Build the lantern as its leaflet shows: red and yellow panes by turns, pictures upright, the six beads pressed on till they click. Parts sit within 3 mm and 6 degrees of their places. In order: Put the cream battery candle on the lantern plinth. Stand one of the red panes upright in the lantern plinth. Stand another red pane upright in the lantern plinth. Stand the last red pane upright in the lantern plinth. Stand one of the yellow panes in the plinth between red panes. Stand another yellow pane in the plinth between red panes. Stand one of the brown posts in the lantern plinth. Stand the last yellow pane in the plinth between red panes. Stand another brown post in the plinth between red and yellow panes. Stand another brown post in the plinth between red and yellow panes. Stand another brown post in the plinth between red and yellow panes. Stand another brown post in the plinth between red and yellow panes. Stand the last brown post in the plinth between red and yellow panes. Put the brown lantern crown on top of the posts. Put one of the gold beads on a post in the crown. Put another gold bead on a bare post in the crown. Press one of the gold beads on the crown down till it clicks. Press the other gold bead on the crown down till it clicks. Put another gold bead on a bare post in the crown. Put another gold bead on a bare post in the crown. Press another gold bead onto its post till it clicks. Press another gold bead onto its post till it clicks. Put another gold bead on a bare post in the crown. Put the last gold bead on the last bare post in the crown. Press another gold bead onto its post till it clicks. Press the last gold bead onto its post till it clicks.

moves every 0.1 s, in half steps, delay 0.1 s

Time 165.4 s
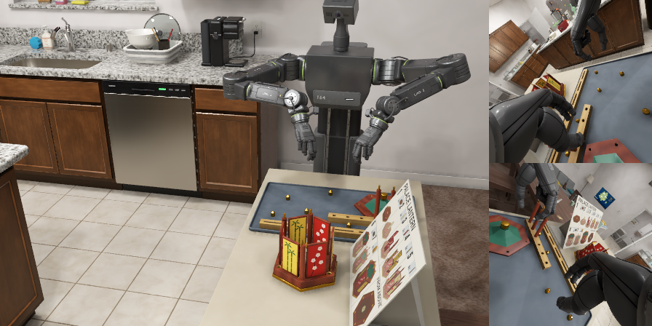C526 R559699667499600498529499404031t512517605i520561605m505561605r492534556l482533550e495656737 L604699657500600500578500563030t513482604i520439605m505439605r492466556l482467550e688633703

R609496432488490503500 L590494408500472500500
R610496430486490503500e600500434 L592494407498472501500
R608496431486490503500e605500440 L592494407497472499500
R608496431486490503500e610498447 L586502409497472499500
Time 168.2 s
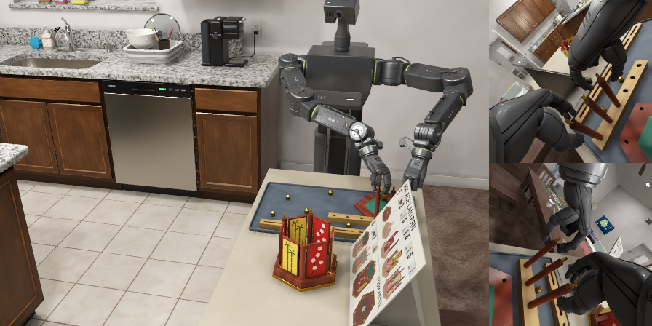C526 R611714631495598479545483412031t512517605i520561605m505561605r492534556l482533550e553665718 L634714626500600500555500583030t513482604i520439605m505439605r492466556l482467550e690645701

hold
hold
hold
L497496503
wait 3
R498498505 Lt501493500i498506500m498506500
Lt501490500i498508500m498509501
Li499508500m498509501
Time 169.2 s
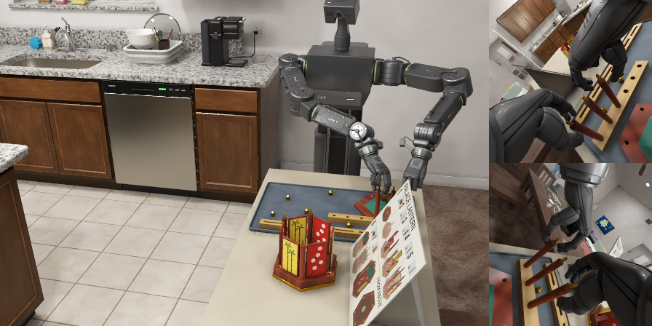C526 R611714631495598479545483412031t512517605i520561605m505561605r492534556l482533550e553665718 L633713626500600500555500583025t513479604i519442605m504442605r492466556l482467550e690645701

Li500509500m500509500
Li500506500
Lm500504499
Lt500497500i499504499m500504499
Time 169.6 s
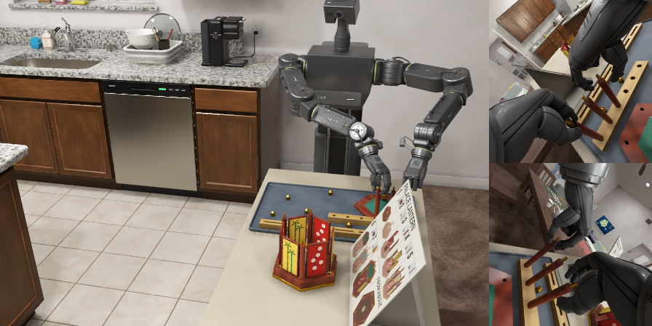C526 R611714631495598479545483412031t512517605i520561605m505561605r492534556l482533550e553665718 L633713626500600500555500583010t514473605i518450606m504451606r492466556l482467550e690645701

Lt500495500i499505499m500505498
Lt500493499i499506498m500506497
Lt500491499i499507498m500506497
Lt500489497
